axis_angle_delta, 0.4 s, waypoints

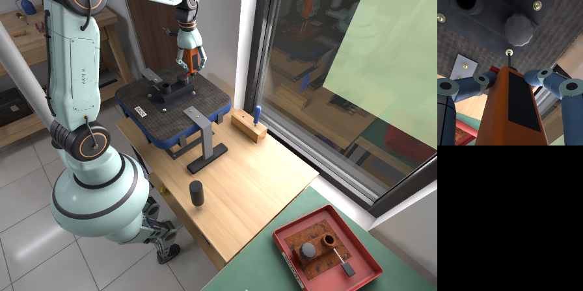R 467 102 386, 0 0 -100, 100 0 0, 39, tips 0 -26 145, 24 14 146, -27 9 146. Base. Camera 13 -590 916, 40 46 -79, 76 -65 0

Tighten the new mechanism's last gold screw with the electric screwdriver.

position: -0.1 0.0 -0.7; rotation: -0.21 -0.90 0.39 0.1; gripper: 2.4; thumb: 0.0 2.3 -1.1; index: -3.2 -1.6 -1.9; middle: 3.3 -1.4 -1.9
base: 0.0 0.0 0.0
